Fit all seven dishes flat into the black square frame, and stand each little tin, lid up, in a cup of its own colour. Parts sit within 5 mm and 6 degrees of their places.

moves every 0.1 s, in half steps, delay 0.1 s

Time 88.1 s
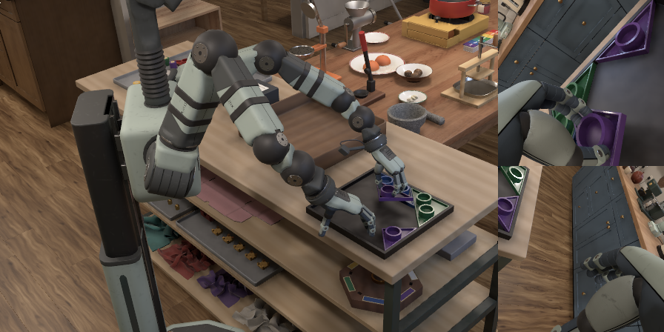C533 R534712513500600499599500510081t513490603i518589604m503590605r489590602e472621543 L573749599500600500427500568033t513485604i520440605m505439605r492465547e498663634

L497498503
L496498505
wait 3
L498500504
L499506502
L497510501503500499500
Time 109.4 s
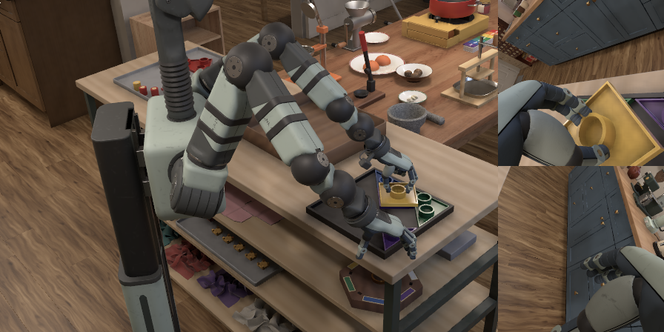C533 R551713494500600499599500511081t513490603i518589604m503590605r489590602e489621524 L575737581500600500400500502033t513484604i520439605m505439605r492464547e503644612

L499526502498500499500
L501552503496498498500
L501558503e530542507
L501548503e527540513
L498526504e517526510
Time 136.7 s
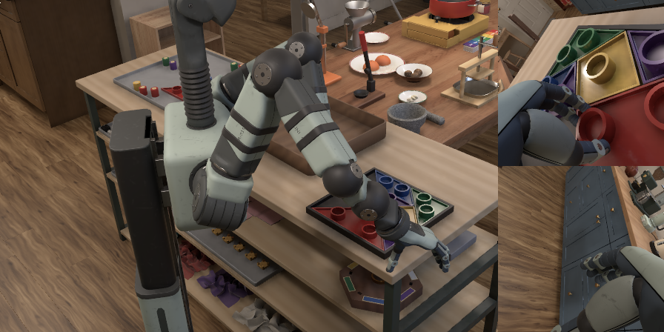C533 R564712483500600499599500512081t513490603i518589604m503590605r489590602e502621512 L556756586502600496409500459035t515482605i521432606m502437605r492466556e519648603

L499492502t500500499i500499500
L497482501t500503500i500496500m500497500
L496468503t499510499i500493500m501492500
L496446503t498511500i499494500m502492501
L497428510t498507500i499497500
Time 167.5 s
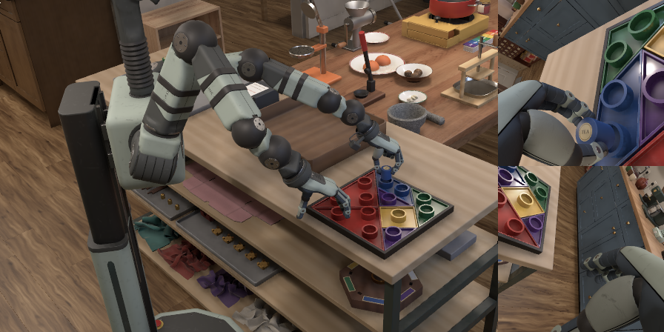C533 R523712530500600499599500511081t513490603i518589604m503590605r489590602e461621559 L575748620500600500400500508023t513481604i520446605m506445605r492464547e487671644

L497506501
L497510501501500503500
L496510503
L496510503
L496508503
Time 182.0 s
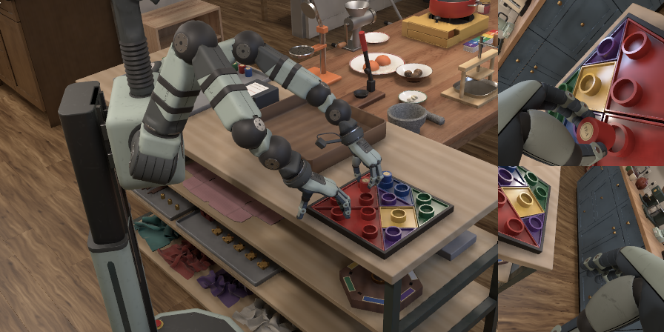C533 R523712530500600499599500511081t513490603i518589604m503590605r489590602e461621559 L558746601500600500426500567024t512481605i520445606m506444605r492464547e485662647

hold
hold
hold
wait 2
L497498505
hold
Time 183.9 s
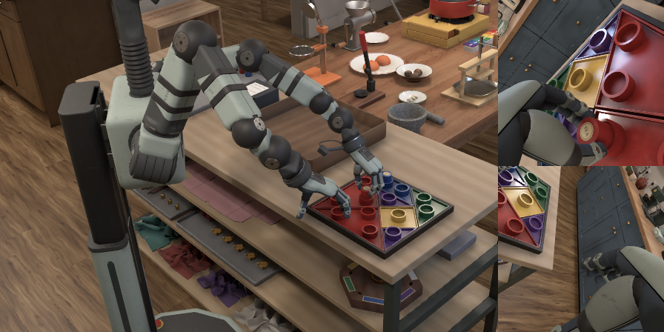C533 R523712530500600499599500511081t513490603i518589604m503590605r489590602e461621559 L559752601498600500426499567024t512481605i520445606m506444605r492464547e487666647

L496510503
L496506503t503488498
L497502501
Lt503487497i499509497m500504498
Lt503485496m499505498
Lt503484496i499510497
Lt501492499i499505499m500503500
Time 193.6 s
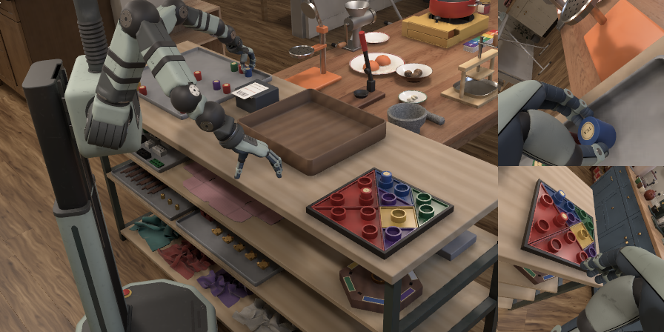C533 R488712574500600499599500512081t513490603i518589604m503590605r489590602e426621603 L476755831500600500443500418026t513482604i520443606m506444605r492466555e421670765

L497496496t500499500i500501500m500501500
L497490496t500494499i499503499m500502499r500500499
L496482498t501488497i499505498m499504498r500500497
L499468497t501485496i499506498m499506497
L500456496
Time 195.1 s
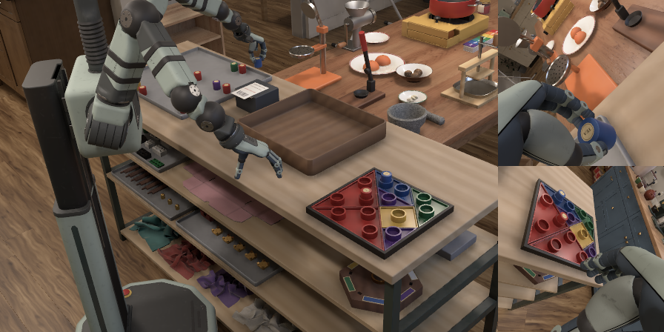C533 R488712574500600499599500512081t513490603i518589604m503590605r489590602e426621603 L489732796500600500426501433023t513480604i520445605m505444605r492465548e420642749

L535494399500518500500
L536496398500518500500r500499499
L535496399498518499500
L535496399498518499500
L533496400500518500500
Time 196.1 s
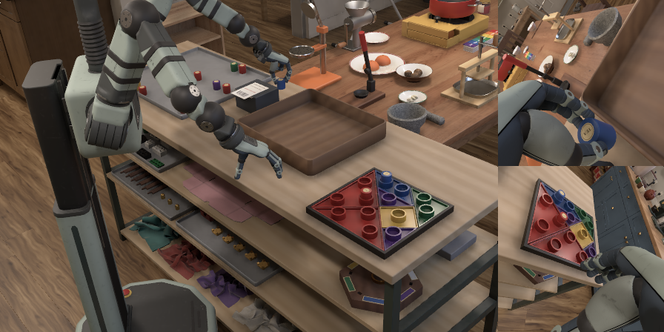C533 R488712574500600499599500512081t513490603i518589604m503590605r489590602e426621603 L510731738500600500407500464023t513480604i520445605m505444605r492464547e431637725

L534498401498518499500
L535500399500518500500
L534502401500518500500
L534502401500518500500
L534502403500518500500
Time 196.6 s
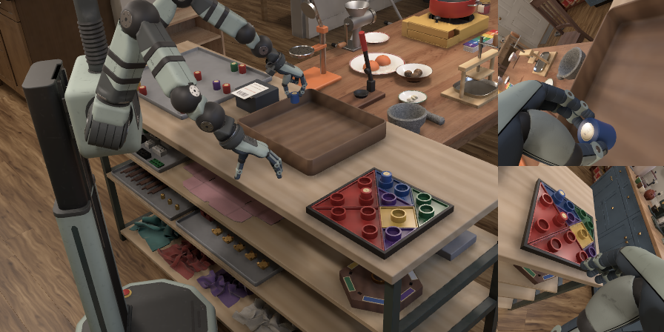C533 R488712574500600499599500512081t513490603i518589604m503590605r489590602e426621603 L519732713500600500402500479023t513480604i520445605m505444605r492464547e438640712

L534502401499518497500
L534504401499518497500
L534504403500518500500
L535506406500518500500
L535506404498518499500
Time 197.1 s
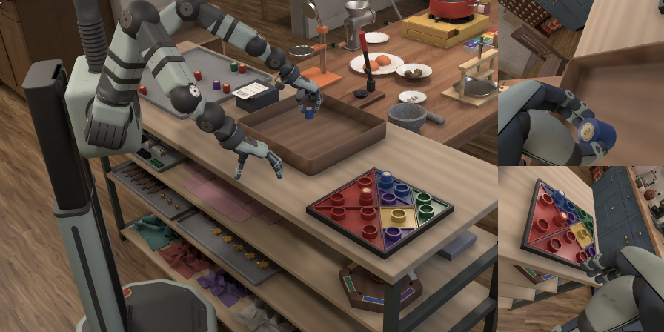C533 R488712574500600499599500512081t513490603i518589604m503590605r489590602e426621603 L529733686500600500400500496023t513480604i520445605m505444605r492464547e444648699

L530508415498516499500
L524506427501514498500
L516506448501510498500
L511504463498508499500
L506502483
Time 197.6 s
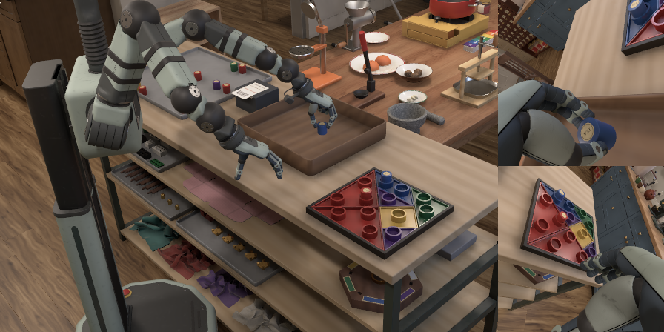C533 R488712574500600499599500512081t513490603i518589604m503590605r489590602e426621603 L536736667500600500400500508023t513480604i520445605m505444605r492464547e447658690

hold
hold
hold
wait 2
L496498505
L495500506
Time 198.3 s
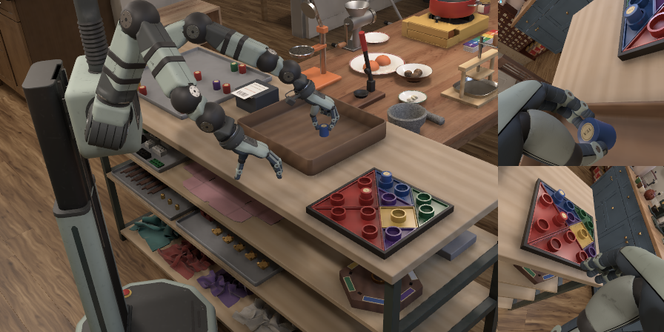C533 R488712574500600499599500512081t513490603i518589604m503590605r489590602e426621603 L536736667500600499400500508023t513480604i520445605m505444605r492464547e448659690

L495500506
L496498505502500501500
hold
L497498501
hold
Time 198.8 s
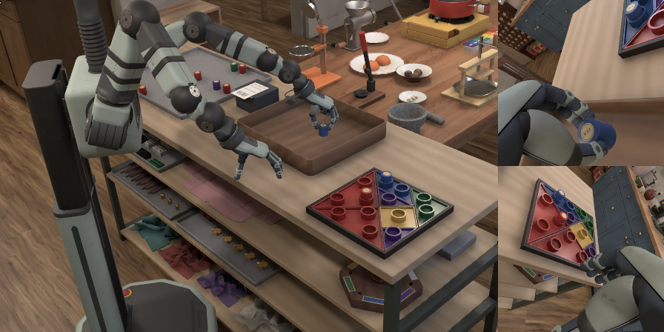C533 R488712574500600499599500512081t513490603i518589604m503590605r489590602e426621603 L536736668500600500400500508023t513480604i520445605m505444605r492464547e448659690

B503495500
B509486500
Lt500486496m500507497 B516476501
B522467501
B527459500
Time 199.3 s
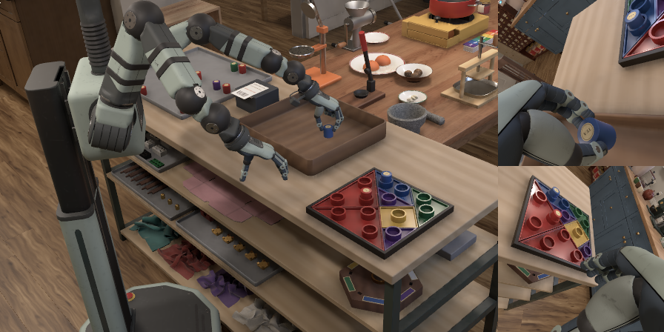C533 R495712566500600499599500512081t513490603i518589604m503590605r489590602e434621594 L543736660500600500400500508023t512480604i520445605m505445605r492464547e455659681

B530453500
B533449500
L496496500 B535447501
B535446501
B534448501
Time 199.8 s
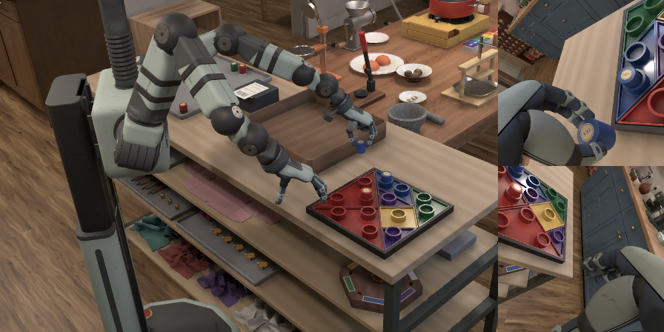C533 R519713537500600499599500512081t513490603i518589604m503590605r489590602e455621568 L567736631500600500400500508023t512480604i520445605m505445605r492464547e476659656

B532451500
B529455500
B524463500
B519471500
B513480500
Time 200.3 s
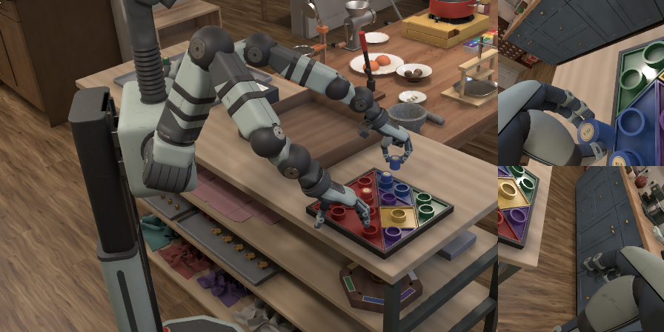C533 R535713518500600499599500512081t513490603i518589604m503590605r489590602e471620548 L583736612500600500400500508023t512480604i520445605m505445605r492464547e493658636

B507490501
hold
hold
hold
hold
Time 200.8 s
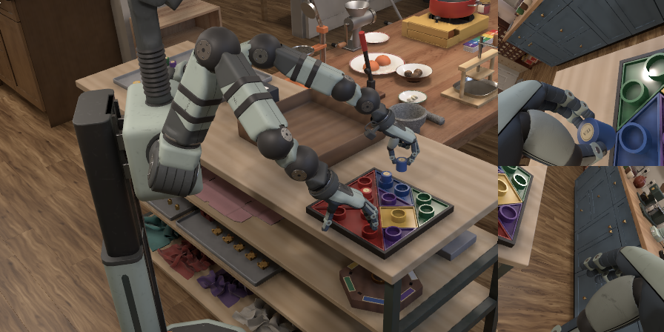C533 R536712518500600499599500512081t513490603i518589604m503590605r489590602e474620546 L584736612500600500400500508023t512480604i520445605m505445605r492464547e495658634

hold
hold
hold
hold
Lt502486497
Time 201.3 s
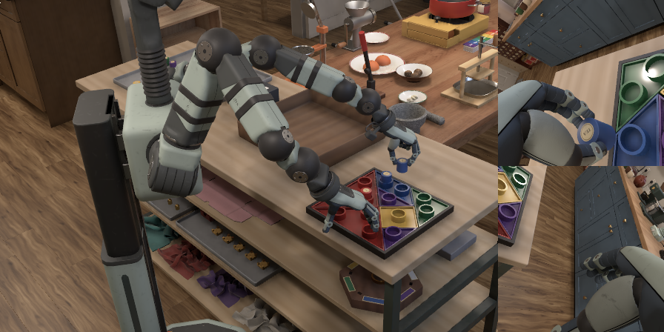C533 R536712517500600499599500512081t513490603i518589604m503590605r489590602e474621546 L584736611500600500400500508023t512480604i520445605m505445605r492464547e495659633

hold
L499514497
L500538491497500501500
L498550490
L498546495
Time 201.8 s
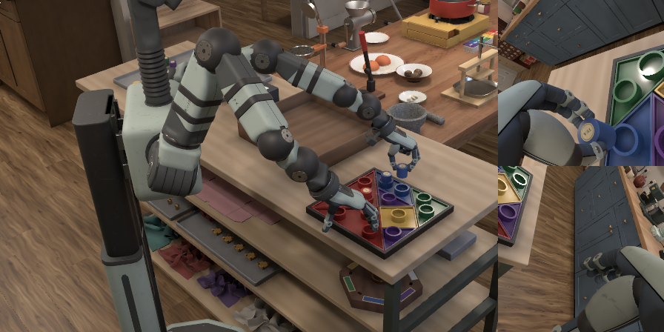C533 R536712517500600499599500512081t513490603i518589604m503590605r489590602e474621546 L584743610499600499400499508023t513481604i520445605m505445605r492464547e497663633

L497530501
L496510503
L496500503
hold
hold
L499502502
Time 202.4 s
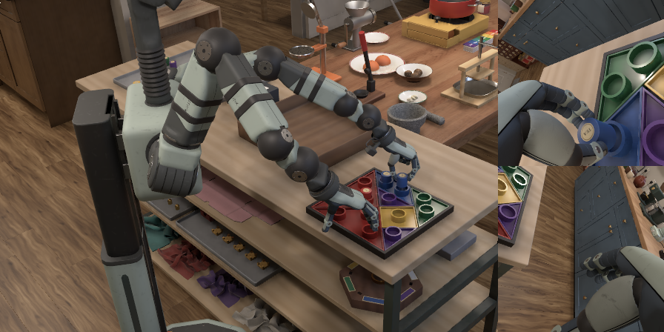C533 R536712517500600499599500512081t513490603i518589604m503590605r489590602e474621546 L584747609499600499400500508023t513481604i520445605m505445605r492464547e498666632

L499506502499500502500
L497508501
L497510501
L497510501
L497508501
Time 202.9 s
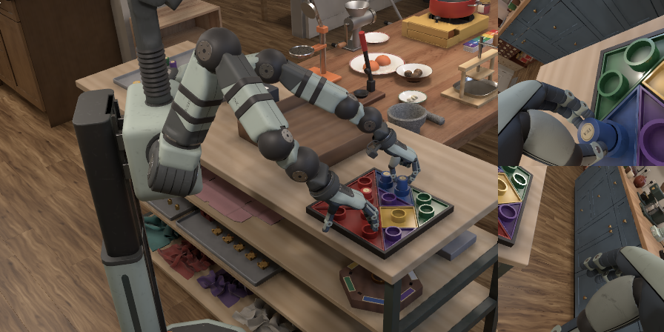C533 R536712517500600499599500512081t513490603i518589604m503590605r489590602e474621546 L585750609498600499400499508023t513481604i520445605m505445605r492464547e499669632

L496508503
L496510503
L496510503
L497506501
hold
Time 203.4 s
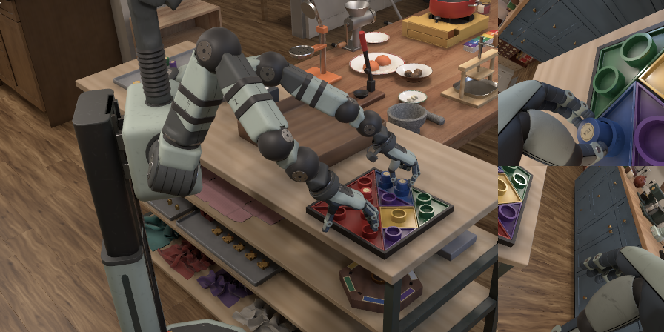C533 R536712517500600499599500512081t513490603i518589604m503590605r489590602e474621546 L585752609499600499400499508023t513481604i520445605m505445605r492464547e499670632

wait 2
Lt500492498i499504499m500504499
L496500503t500499500i500501500m500501500
L496498503t500501500i500499500m500499500
hold
L496496500t500501500i500499500m500499500
L497492501i500499500m500499500
L497480501t500504500i500495500m500495500
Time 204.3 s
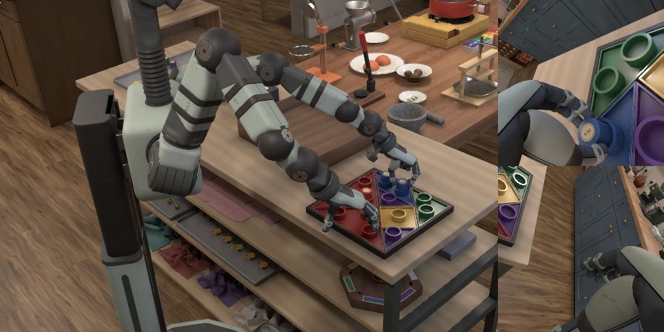C533 R536712517500600499599500512081t513490603i518589604m503590605r489590602e474621546 L585751609498600499400499508028t513483604i520443605m505443605r492464547e499670632

L495470506t500507500i500490500m500490500r500501504
L481466524500496500500t500507500i500490500m500490500r500502505
L465468548500492500500t500504500r500502506
L450476569500488500500t500501500r500501505
L442482583500486500500r500500504
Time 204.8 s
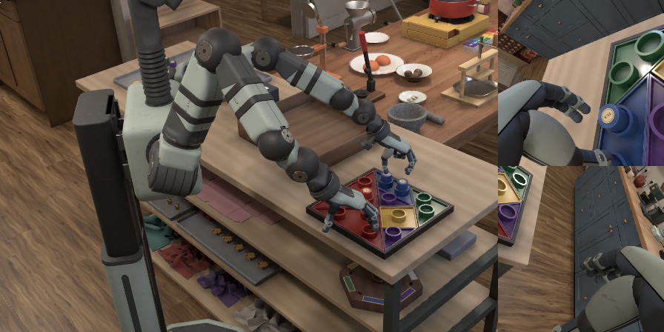C533 R536712517500600499599500512081t513490603i518589604m503590605r489590602e474621546 L579744618499600499400499502045t512490604i520433605m505432605r492466553e495657637

L438486590500484500500
L439488588500484500500
L439488588500486500500
L438486590500486500500
L438488590500484500500
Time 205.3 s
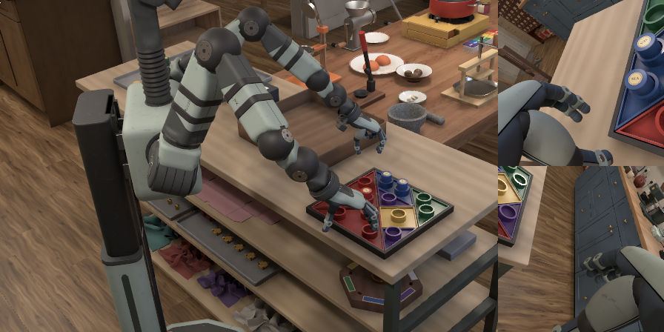C533 R536712517500600499599500512081t513490603i518589604m503590605r489590602e474621546 L562741643500600499401500488045t512490604i520432605m505432605r492466555e487642650

L438488590501484503500
L439490588501484503500
L439494588500484500500
L439496588500484500500
L438496590500484500500
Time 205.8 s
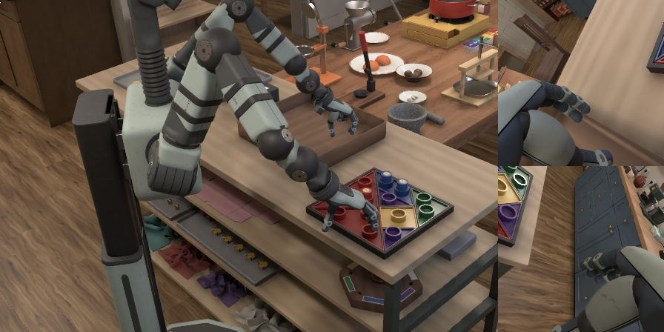C533 R536712517500600499599500512081t513490603i518589604m503590605r489590602e474621546 L544738670499600499404499471045t512490604i520432605m505432605r492466555e478634664

L439496588502484501500
L436494589502484501500
L436494589500484500500
L437496587500484500500
L439496588500484500500
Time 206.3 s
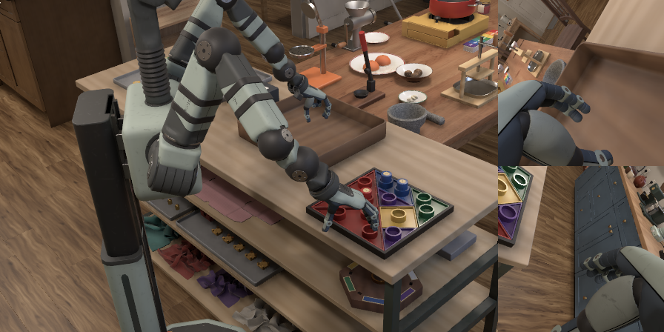C533 R536712517500600499599500512081t513490603i518589604m503590605r489590602e474621546 L528737695500600499410499457045t512490604i520432605m505432605r492466555e467631677

L438494590500484500500
L436494589502484501500
L437496587502484501500
L437496587500484500500
L438494585500486500500e465502525
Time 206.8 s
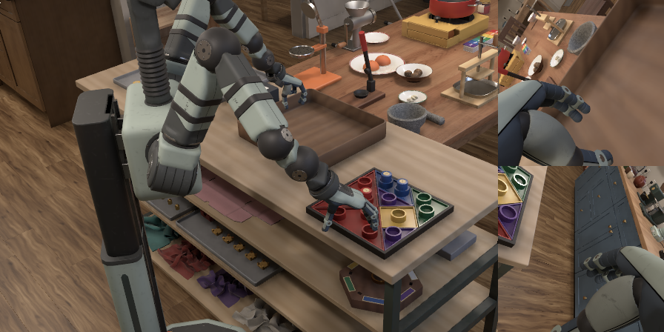C533 R536712518500600499599500512081t513490603i518589604m503590605r489590602e474621546 L511736719500600499417499444045t512490604i520432605m505432605r492466555e453631689

L438496585502484501500e491500505
L437496587502484501500e512502493
L437494587500484500500e522506495
L437494587500484500500e517512506
L437496587500484500500e514518516
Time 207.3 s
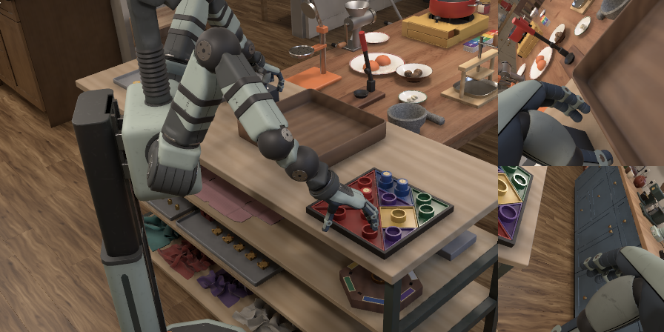C533 R536712517500600499599500512081t513490603i518589604m503590605r489590602e474621546 L494735744500600499427499432045t512490604i520432605m505432605r492466555e454632690

L435498586500484500500e499522529
L435498586502484501500
L436498585502484501500
L435498586500484500500
L435500586501484498500
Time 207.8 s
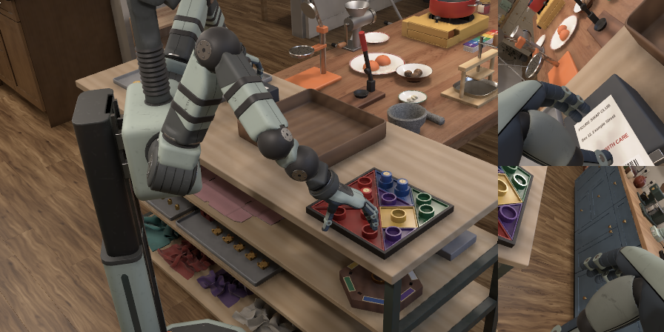C533 R536712518500600499599500512081t513490603i518589604m503590605r489590602e474621546 L477735768500600499438499422045t512490604i520432605m505432605r492466555e449638700

L435500586503482499500e485540539
L437502583502484501500e489544537
L442520578500486500500
L444542573500486500500
L449546562502486501500
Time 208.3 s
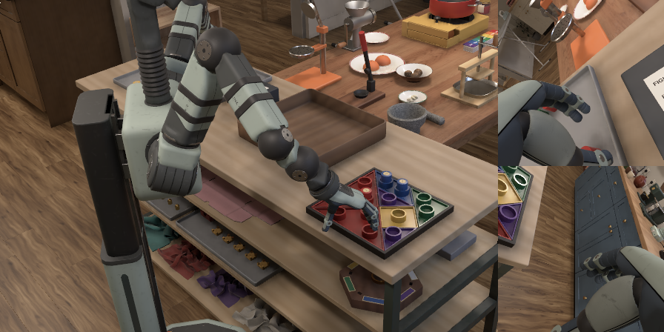C533 R536712518500600499599500512081t513490603i518589604m503590605r489590602e474621546 L463740788500600499448499414045t512490604i520432605m505432605r492466555e442652712

L457540552503488499500
L472532535503492499500
L481526520
L491512509
L496504500
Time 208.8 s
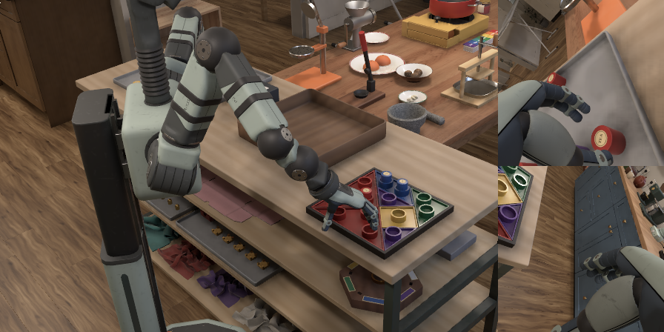C533 R536712518500600499599500512081t513490603i518589604m503590605r489590602e474621545 L456748798500600500453500412045t512490604i520432605m505432605r492466555e438664717

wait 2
L498496499
hold
L496504498500498500500t500496500i500504500m500503500
L495518497t500495500i500505500m500505500
L493526496t500495500i500505500
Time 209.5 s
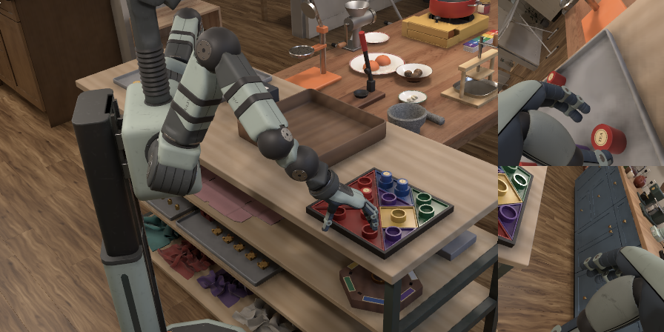C533 R536712518500600499599500512081t513490603i518589604m503590605r489590602e474621546 L456749798500600500454500411042t513488604i520434605m505434605r492466555e437665718

L495524496t500495500i500505500m500505500
L497514496t500496500i500505500m500504500
L499506497t500496500i500505500m500504500
L499502497t500496500i500505500m500504500
L499502497t500496500i500505500m500504500
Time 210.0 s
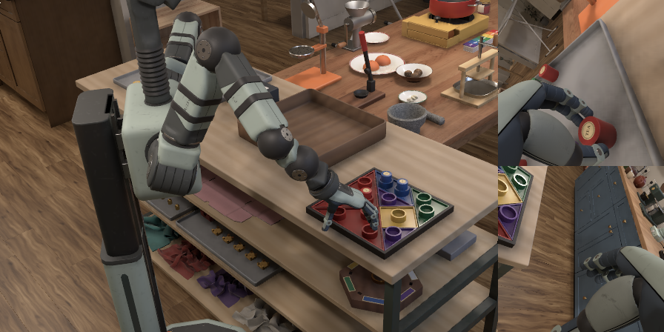C533 R536712518500600499599500512081t513490603i518589604m503590605r489590602e474621546 L455754798500600500454500411027t513482605i520442605m505441605r492466555e437667719

Lt500501500i499500500m500504500
L496498498t500499500i499501500m500499500
L496492498t501493499i499504499m500501500
L499486497t501487497i499507498m500503498r500500498
L499476497t501484496i499508498m500507498
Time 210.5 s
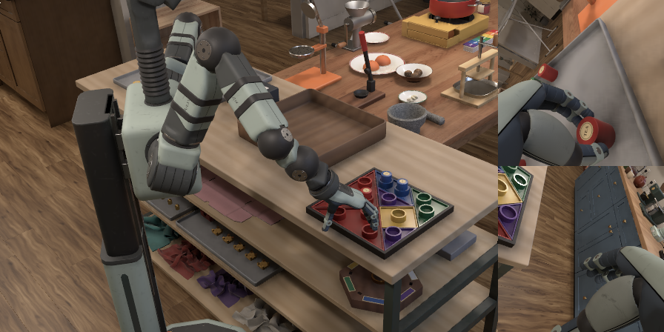C533 R536712518500600499599500512081t513490603i518589604m503590605r489590602e474621546 L455754798500600500454500411025t513480605i520443606m505443605r492466555e437667718

L499464497i499508498r500500497
L504452491500502500500i499509498
L517442479500506500500r500500498
L534440463500510500500r500500498
L550442444500514500500
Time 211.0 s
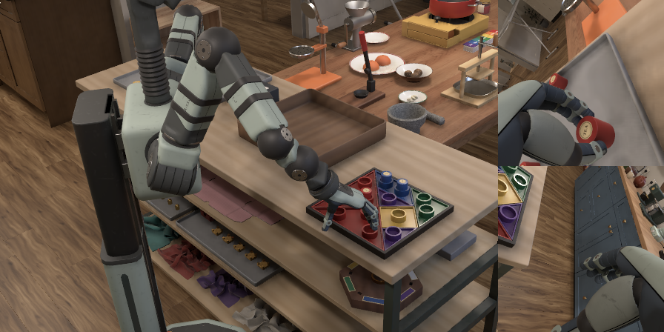C533 R536712518500600499599500512081t513490603i518589604m503590605r489590602e474621546 L459741794500600500451500413023t512480604i520444606m505443605r492466551e440656714

L560448432500518500500r500500498
L562454428500520500500
L561468425500520500500r500500498
L566484421500520500500
L568494415500522500500
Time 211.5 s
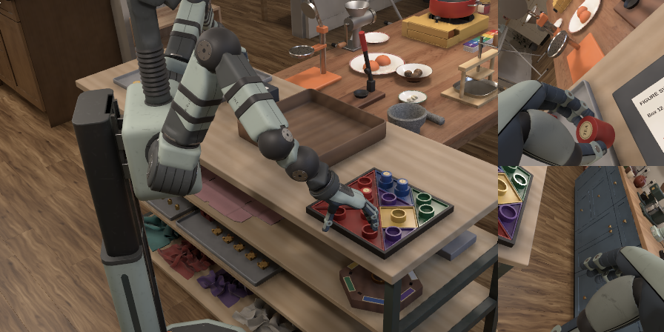C533 R536712518500600499599500512081t513490603i518589604m503590605r489590602e474621546 L475732776500600501437500422023t512480604i520444606m505443605r492466549e450642702

L568498411498524499500r500499499
L566498410498522499500
L565496409500522500500
L562496410500522500500
L561498407500524500500r500499499
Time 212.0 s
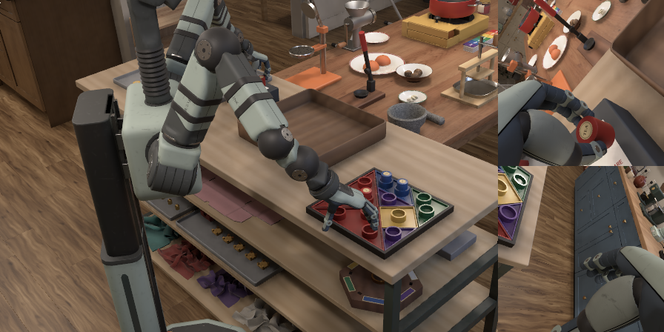C533 R536712518500600499599500512081t513490603i518589604m503590605r489590602e474621546 L493732752500600501422500437023t512480604i520444606m505443605r492465548e459635690

L559500407498524499500
L557502407498522499500
L557502406500522500500
L556502405500524500500
L554502404498524499500
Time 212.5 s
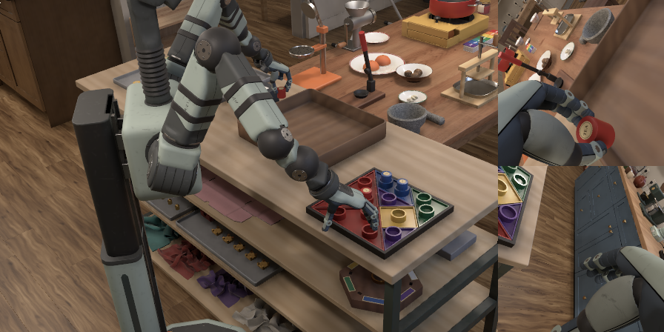C533 R536712518500600499599500512081t513490603i518589604m503590605r489590602e474621546 L511733724500600501409500457023t512480604i520444606m505443605r492464547e467631678

L550500402498522499500
L548500401501522498500
L548502403501524498500
L547502400498524499500
L545502399498522499500
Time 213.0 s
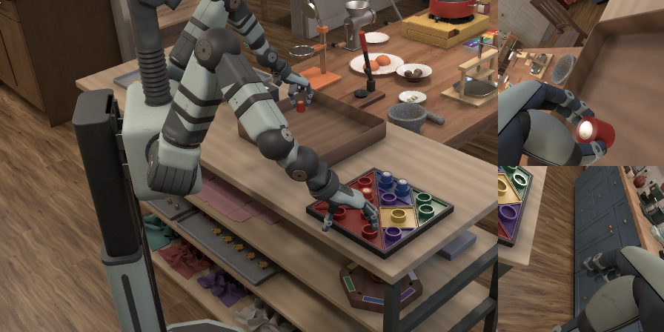C533 R536712517500600499599500512081t513490603i518589604m503590605r489590602e474621546 L526734697500600500402500478023t512480604i520444606m505443605r492464547e473630664

L542502400500522500500
L540502400500524500500
L541502398500524500500
L539502399500522500500
L535502397498522499500
